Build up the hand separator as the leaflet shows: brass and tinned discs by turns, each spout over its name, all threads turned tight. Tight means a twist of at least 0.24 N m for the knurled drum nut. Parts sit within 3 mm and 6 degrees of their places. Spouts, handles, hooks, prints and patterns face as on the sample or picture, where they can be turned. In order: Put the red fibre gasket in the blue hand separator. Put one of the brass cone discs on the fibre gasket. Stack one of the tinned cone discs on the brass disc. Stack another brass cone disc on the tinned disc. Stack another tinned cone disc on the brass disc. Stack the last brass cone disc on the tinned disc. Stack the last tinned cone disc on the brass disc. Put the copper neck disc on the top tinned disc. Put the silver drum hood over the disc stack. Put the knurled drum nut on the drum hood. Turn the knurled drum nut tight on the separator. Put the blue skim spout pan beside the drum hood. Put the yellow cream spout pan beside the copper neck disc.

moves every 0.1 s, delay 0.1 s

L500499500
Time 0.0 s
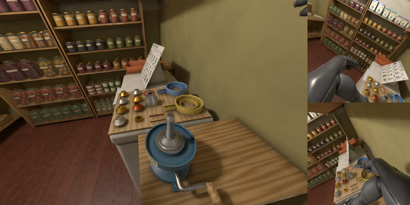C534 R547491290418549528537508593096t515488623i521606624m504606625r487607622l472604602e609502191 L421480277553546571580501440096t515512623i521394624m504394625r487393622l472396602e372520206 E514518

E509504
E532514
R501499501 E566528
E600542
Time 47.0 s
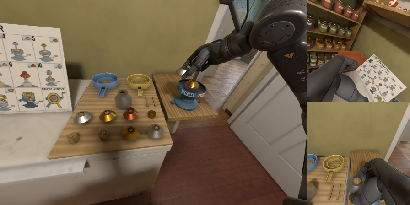C540 R532536344447584511519499598035t515512625i515581626m506544567r490542559l478540554e614541291 L407479229506546588600501493096t515512623i521394624m504394625r487393622l472396602e403519143 E480524

R538488526501513499500
R528494519501510500500
R518500512501507500500
R508503506
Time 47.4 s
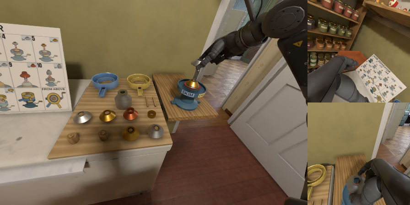C540 R547532355450584520535499594035t515512625i515581626m506544567r490542559l478540554e616541289 L407479229506546588600501493096t515512623i521394624m504394625r487393622l472396602e403519143 E480524

hold
R500500500
hold
hold
hold
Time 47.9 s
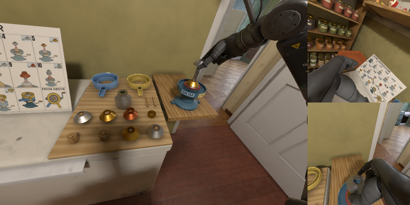C540 R549533356451584522538498592035t515512625i515581626m506544567r490542559l478540554e616541288 L407479229506546588600501493096t515512623i521394624m504394625r487393622l472396602e403519143 E480524

R499499499
R498499499
hold
hold
hold
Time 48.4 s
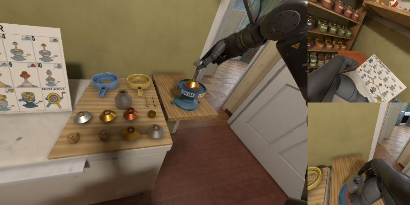C540 R549533356451584522538498592035t515512625i515581626m506544567r490542559l478540554e616541289 L407479229506546588600501493096t515512623i521394624m504394625r487393622l472396602e403519143 E480524

R499505500499500501500
R499511500
R500516500
R500518500
R500520500
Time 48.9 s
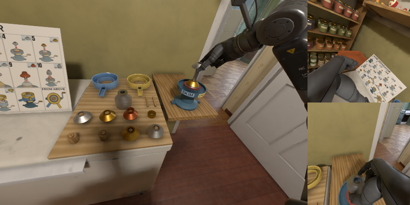C540 R549537356450584521538500592035t515512625i515581626m506544567r490542559l478540554e617543288 L407479229506546588600501493096t515512623i521394624m504394625r487393622l472396602e403519143 E480524

R500524500
R500527500
R500528499
R500523499
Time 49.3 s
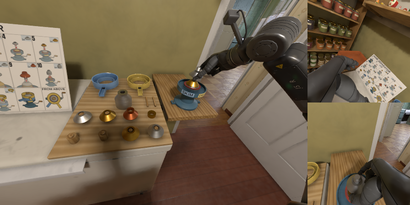C540 R549546356450584521538499592035t515512625i515581626m506544567r490542559l478540554e620547285 L407479229506546588600501493096t515512623i521394624m504394625r487393622l472396602e403519143 E480524

R500516499
R500507500
hold
hold
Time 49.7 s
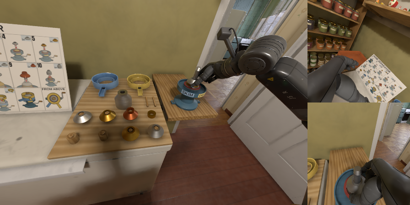C540 R549553356450584521538500592035t515512625i515581626m506544567r490542559l478540554e622549283 L407479229506546588600501493096t515512623i521394624m504394625r487393622l472396602e403519143 E480524

R500500500t500504500i501496500
Rt500501500i500498500
Rt500499500i500501500
R499498500t500499500
R499496500t500498500i500502500
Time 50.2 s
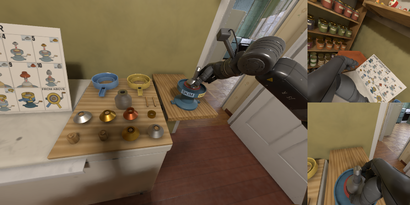C540 R549553356450584521538500592036t515511625i515582626m506544567r490542559l478540554e622549283 L407479229506546588600501493096t515512623i521394624m504394625r487393622l472396602e403519143 E480524

R499494500t500498500i500503500
R500490499t500494500i500506500m500500501r500500501l500500501
R500484499t500493500i500507500m500500504r500498503l500499502
R500472500m500500506r500499505l501498503e495488508
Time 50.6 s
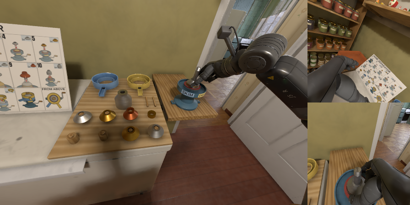C540 R549551356450584521538499592043t515507625i515587626m506544567r490542560l478540554e621548284 L407479229506546588600501493096t515512623i521394624m504394625r487393622l472396602e403519143 E480524

R499462500m500500505r500499505l501499503e489485510
R497458498500499500500m500500503r500500502l501499502e488482511
R495464496500498500500m500500502r500500502l500500502
R490476491500495500500
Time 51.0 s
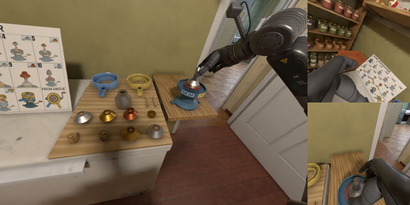C540 R548539356450584521538500593049t515503625i515590626m506544573r490540565l479539557e618544287 L407479229506546588600501493096t515512623i521394624m504394625r487393622l472396602e403519143 E480524

R483491486500491500500
R475504479500486500500l500500501
R468513473500483500500
R463518469500481500500
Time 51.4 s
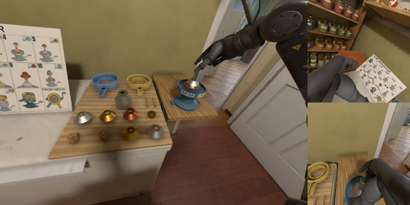C540 R542534351448584515527500596049t515503625i515590626m506544574r490540566l479539559e616542289 L407479229506546588600501493096t515512623i521394624m504394625r487393622l472396602e403519143 E480524

R461519468500480500500
R461520468500479499500
R461520468500479499500
R461520467500479500500e496501505
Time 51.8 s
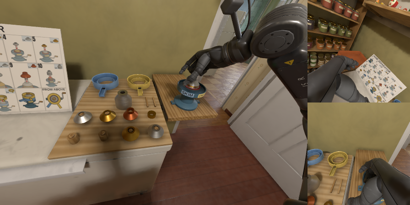C540 R528542339446584502502499600049t515503625i515590626m506544574r490540566l478539559e616544289 L407479229506546588600501493096t515512623i521394624m504394625r487393622l472396602e403519143 E480524

R461520468500479500500
R462519468500480500500
R461520468500479500500
R461519468500480500500
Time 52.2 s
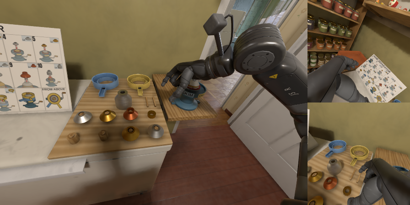C540 R513550326449585487474499597049t515503625i515590626m506544574r490540566l478539559e614545292 L407479229506546588600501493096t515512623i521394624m504394625r487393622l472396602e403519143 E480524

R461520468500479500500
R460520467500480500500e479501519
R462520469500480500500e477501519
R467521473500483500500e479502517
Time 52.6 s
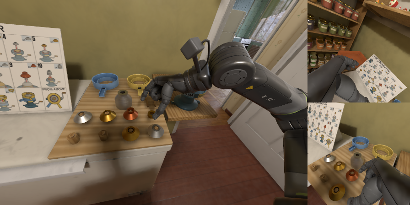C540 R498558313454585474449499586049t515503625i515590626m506544574r490540566l478539559e607546299 L407479229506546588600501493096t515512623i521394624m504394625r487393622l472396602e403519143 E480524

R474523478500486500500
R483523486500491500500
R492520492
R498512498
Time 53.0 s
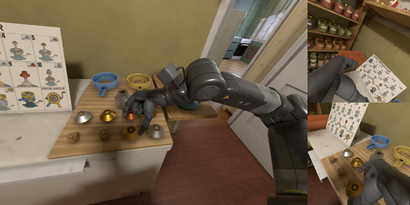C540 R487566303461585465433499574049t515503625i515590626m506544574r490540566l478539559e600547305 L407478228506546588600501493096t515512623i521394624m504394625r487393622l472396602e404518143 E480524

hold
R501500500
hold
hold
hold
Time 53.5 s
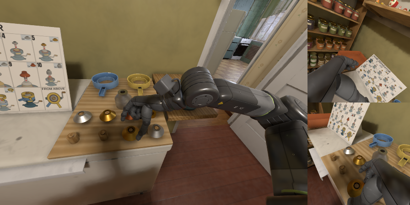C540 R487570303461585465433499574049t515503625i515590626m506544574r490540566l478539559e599549305 L407478228506546588600501493096t515512623i521394624m504394625r487393622l472396602e404519143 E480524

hold
R501499500
hold
hold
R501499500
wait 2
R501503500
R501507499501499500500
R501512499
